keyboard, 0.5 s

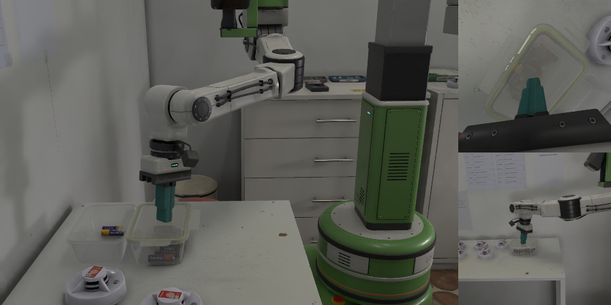R -136 406 848, -7 99 -16, -66 -16 -73, 0. Camera 478, 0 31 95, 100 1 0

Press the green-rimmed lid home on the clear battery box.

> r11 w1 z36
